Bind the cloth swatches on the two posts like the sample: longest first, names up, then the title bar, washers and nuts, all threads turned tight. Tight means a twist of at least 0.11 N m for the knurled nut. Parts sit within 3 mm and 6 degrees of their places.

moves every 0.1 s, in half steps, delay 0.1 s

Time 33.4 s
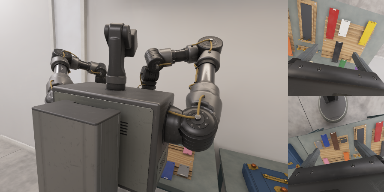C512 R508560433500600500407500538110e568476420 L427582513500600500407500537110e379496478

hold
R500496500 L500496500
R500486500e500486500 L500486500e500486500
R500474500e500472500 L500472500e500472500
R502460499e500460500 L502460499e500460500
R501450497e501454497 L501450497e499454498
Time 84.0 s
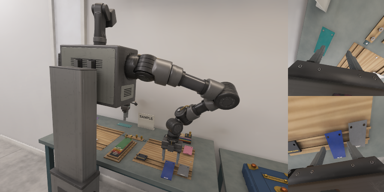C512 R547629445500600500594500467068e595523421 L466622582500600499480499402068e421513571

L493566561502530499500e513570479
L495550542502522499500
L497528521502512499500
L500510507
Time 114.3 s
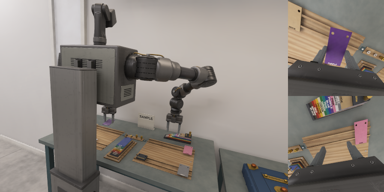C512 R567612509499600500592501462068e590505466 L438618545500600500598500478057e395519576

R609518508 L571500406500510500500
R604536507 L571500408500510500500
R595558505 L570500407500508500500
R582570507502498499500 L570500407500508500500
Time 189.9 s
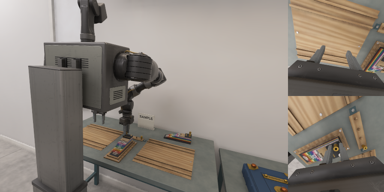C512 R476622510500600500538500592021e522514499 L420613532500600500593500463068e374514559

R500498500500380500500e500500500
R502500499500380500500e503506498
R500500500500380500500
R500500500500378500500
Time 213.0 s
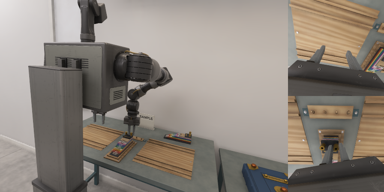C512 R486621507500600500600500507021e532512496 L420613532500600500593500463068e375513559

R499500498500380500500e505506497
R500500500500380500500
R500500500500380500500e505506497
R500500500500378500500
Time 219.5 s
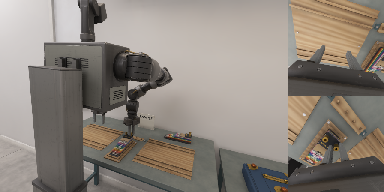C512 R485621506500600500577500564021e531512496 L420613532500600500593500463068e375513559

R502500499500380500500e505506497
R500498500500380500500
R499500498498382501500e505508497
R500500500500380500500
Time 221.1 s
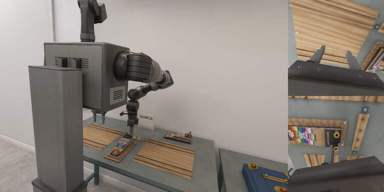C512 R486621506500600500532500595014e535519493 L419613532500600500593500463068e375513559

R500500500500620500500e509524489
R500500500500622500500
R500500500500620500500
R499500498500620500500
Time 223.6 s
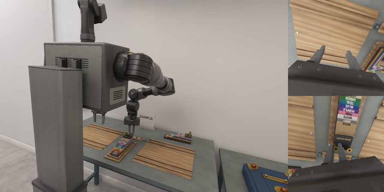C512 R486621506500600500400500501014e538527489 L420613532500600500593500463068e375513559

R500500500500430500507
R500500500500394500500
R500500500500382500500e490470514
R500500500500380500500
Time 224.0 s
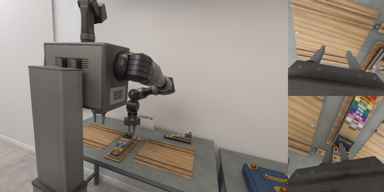C512 R486622506500600500412500452021e537524491 L420613532500600500593500463068e375513559

R500498500500380500500
R499500498500378500500
R500500500500380500500e484470516
R500500500500382500500
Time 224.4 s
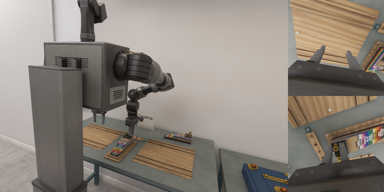C512 R485622506500600500476500403021e535519493 L419613531500600500593500463068e375513559

R500498500500380500500
R499498498500378500500e485470513
R500498500500378500500e488484508
R502500499500380500500
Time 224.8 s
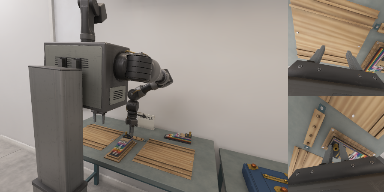C512 R486621506500600500556500417021e532513496 L420613532500600500593500463068e375513559

R502500499500380500500e502502499
R500500500500380500500
R500500500500380500500e503506498
R500500500500380500500
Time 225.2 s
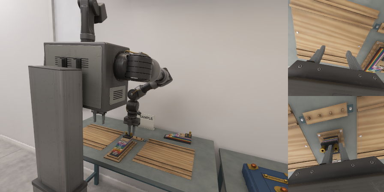C512 R486622506500600500599500486021e531513496 L420613532500600500593500463068e374513559

R500500500500380500500e505506497
R500498500500380500500
R500500500500380500500e503504498
R500500500500380500500
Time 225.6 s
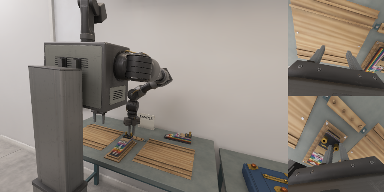C512 R486621506500600500583500556021e532513496 L419613532500600500593500463068e374513559

R500500500500380500500e505508497
R500500500500380500500
R501500497498380501500e505506497
R502498499500380500500
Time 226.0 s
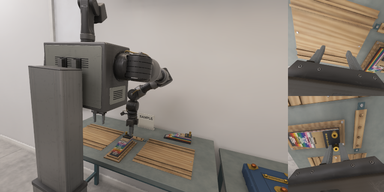C512 R486622506500600500505500600021e532513496 L420613532500600500593500463068e374513559

R500500500500380500500
R500500500500380500500
R500500500500380500500
R500500500500428500486
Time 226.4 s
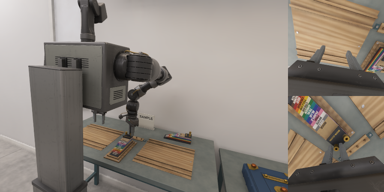C512 R486622506500600500437500578021e530510497 L420613532500600500593500463068e374513559

R500500500500516500500
R500500500500588500500
R502500499500618500500
R502500499500622500500
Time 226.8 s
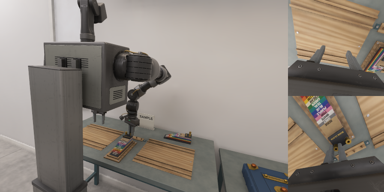C512 R486622507500600500442500581014e531512496 L419613532500600500593500463068e374513559

R500500500500622500500
R499500498500620500500
R499500498500620500500
R500500500500620500500
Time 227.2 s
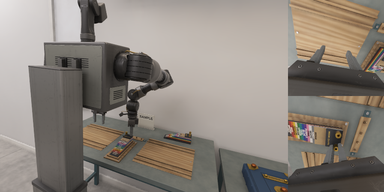C512 R486622506500600500522500598014e535518494 L420613532500600500593500463068e374513559

R500500500500620500500
R500500500500620500500
R499500498500620500500
R499500498500620500500e507526488
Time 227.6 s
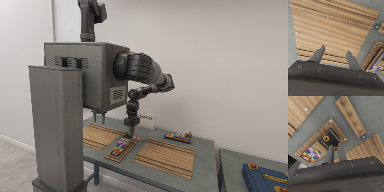C512 R486622507500600500587500549014e537524491 L420613532500600500593500463068e374513559

R499500498500620500500
R499500498500620500500e504510495
R499500498500620500500e500500500
R497500499500620500500
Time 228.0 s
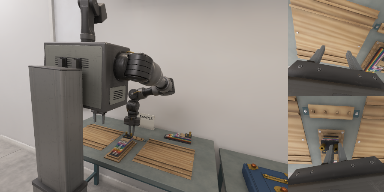C512 R486622506500600500598500478014e538527489 L420613532500600500593500463068e374513559

R497500499500620500500e498498501
R500500500500620500500
R500500500500620500500e498494504
R500500500500622500500e498500501
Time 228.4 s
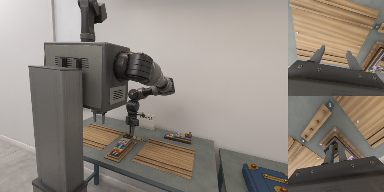C512 R486622506500600500541500409014e538527489 L420613532500600500593500463068e374513559

R500500500500620500500e498500501
R500500500500622500500e498500501
R500500500500620500500
R500500500500620500500e497496502
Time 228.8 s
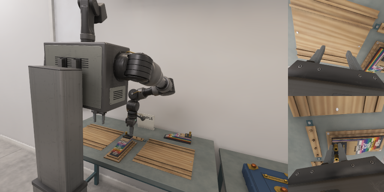C512 R486622506500600500460500408014e538528489 L420613532500600500593500463068e374513559

R500500500500622500500
R500500500500620500500e498500501
R500500500500620500500e498500501
R500500500500596500500
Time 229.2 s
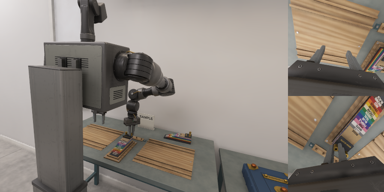C512 R486622506500600500405500468014e538528489 L419613531500600500593500463068e374513559

R500500500500552500500
R500500500500516500500
hold
hold
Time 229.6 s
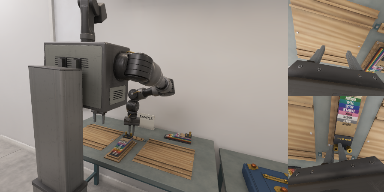C512 R485622506500600500400500501014e538528489 L420613532500600500593500463068e374513559

R500500500500452500510
R500500500500406500507e493478512
R500500500500382500500
R500500500500382500500e491468516
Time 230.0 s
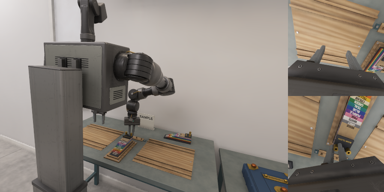C512 R485622506500600500408500462021e537525490 L420613531500600500593500463068e374513559

R500500500500380500500
R500500500500380500500
R499500498500378500500e487470513
R502498499500378500500
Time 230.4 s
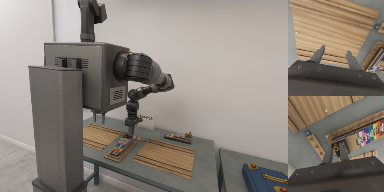C512 R485622506500600500456500410021e536521492 L420613532500600500593500463068e374513559

R502498499500380500500
R500500500500382500500
R500500500500380500500
R500500500500380500500e490488507
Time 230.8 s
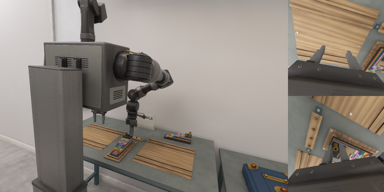C512 R486622506500600500537500407021e533515495 L419613532500600500593500463068e374513559

R499500498500378500500
R502500499500378500500e500500500
R500498500500380500500e500500500
R500500500500382500500e503506498
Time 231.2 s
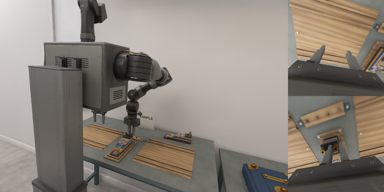C512 R486622506500600500594500466021e531513496 L420613532500600500593500463068e374513559

R500500500500380500500
R500500500500378500500e502502499
R500498500500380500500
R500500500500380500500e505506497
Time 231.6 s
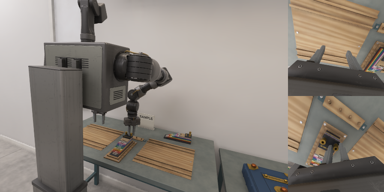C512 R486622506500600500589500547021e531513496 L420613532500600500593500463068e374513559

R500500500500380500500
R500502500500380500500e503506498
R500500500500380500500e500500500
R500500500498380501500e503504498
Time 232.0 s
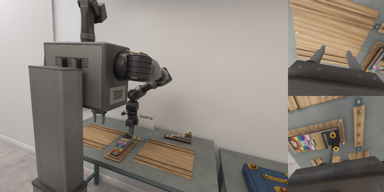C512 R486622507501600500525500597021e531513496 L420613532500600500593500463068e374513559

R500498500500380500500
R500500500500380500500
R499500498500380500500
R499500498500396500486
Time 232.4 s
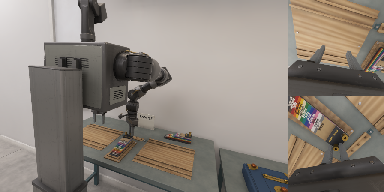C512 R486622507500600500437500577021e529510497 L420613532500600500593500463068e374513559

R500498500500472500500
R502500499500558500500
R502500499500610500500
R502500499500620500500
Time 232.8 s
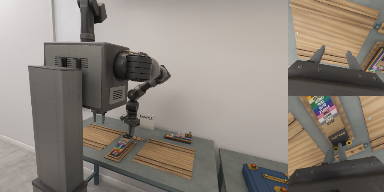C512 R485622506500600500434500575014e530511497 L419613532500600500593500463068e374513559

R500500500500620500500
R500500500500620500500
R500500500501620502500
R500500500501620502500
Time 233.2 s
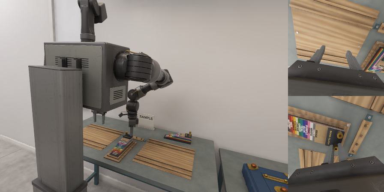C512 R486622506500600500512500599014e534518494 L420613532500600500593500463068e374513559

R500500500500620500500
R500500500500620500500e508524490
R499500498500620500500
R499500498500622500500
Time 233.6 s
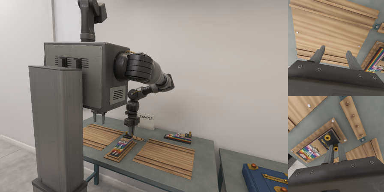C512 R486622506500600500581500558014e537523491 L420613532500600500593500463068e374513559

R499500498500620500500
R500500500500620500500
R500500500500620500500e501506497
R500500500500620500500e498498501
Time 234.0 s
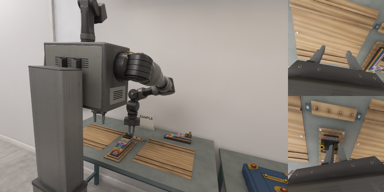C512 R486622506500600500598500479014e538528489 L420613532500600500593500463068e374513559

R498500501500620500500e498494504
R497500499500622500500e500500500
R497500499500622500500e500502500
R499500498500622500500e498498501
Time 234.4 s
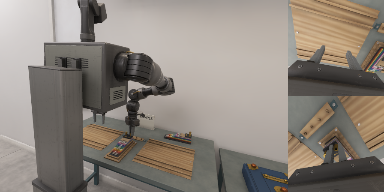C512 R486622506500600500550500414014e538527489 L420613532500600500593500463068e374513559

R498500501500622500500
R500500500500620500500e498498501
R500500500500622500500
R500500500500622500500e499496503
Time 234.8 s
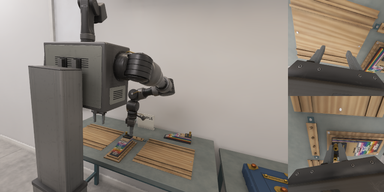C512 R486622506500600500470500405015e538527489 L419613531500600500593500463068e374513559

R500500500500622500500e498498501
R500500500500612500500
R499500498500576500500
hold
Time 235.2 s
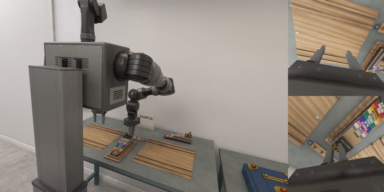C512 R486622507500600500415500448015e538528489 L420613532500600500593500463068e374513559

hold
R501500497
hold
R501500497500514500500
R501500497500536500500e497488507
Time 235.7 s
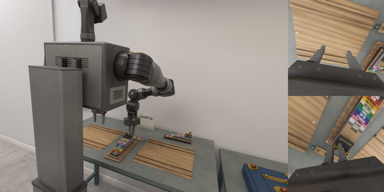C512 R486622507500600500408500461014e538529488 L419613532500600500593500463068e374513559

R499500498500540500500e497482509
R499500498500524500500
hold
hold
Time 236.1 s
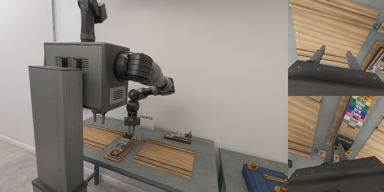C512 R486622506500600500402500480015e538527490 L420613532500600500593500463068e374513559

R499500498500500500510
hold
hold
hold
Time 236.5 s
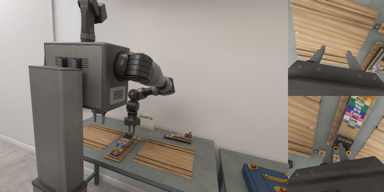C512 R486622506500600500402500480025e538527490 L420613532500600500593500463068e374513559

R502496499
R515476490
R533458478500500500540
R560458460500500500540
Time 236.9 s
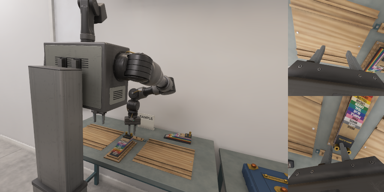C512 R488618504500600500402500480038e541524488 L419613532500600500593500463068e374513559

R580470441500500500530e581472452
R592484433e591474438
R590494434e585484430
R572500446
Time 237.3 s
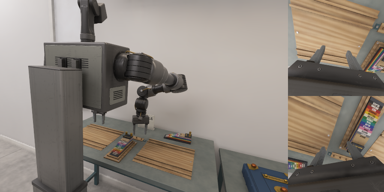C512 R503614494500600501402500480068e554520481 L420613531500600500593500463068e374513559

R547500463
R522500483
hold
hold
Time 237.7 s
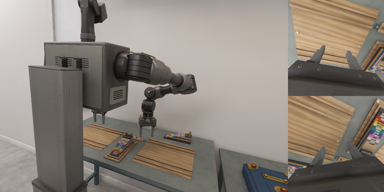C512 R512614487500600500402500480068e564519471 L420613531500600500593500463068e374513559

R500500500
hold
hold
hold
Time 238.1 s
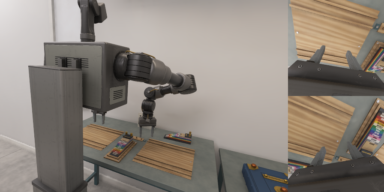C512 R512614487500600500402500480068e564519471 L420613532500600500593500463068e374513559

hold
hold
hold
hold
hold
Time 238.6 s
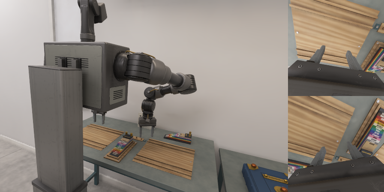C512 R512614488500600500402500480068e564519471 L419613532500600500593500463068e374513559

hold
hold
hold
hold
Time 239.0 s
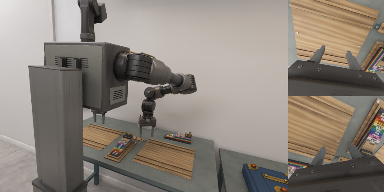C512 R512614487500600500402500480068e564519471 L420613532500600500593500463068e374513559

hold
hold
hold
hold
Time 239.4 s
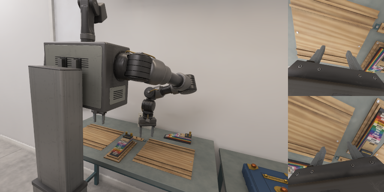C512 R512614488500600500402500480068e564519471 L420613532500600500593500463068e374513559

done
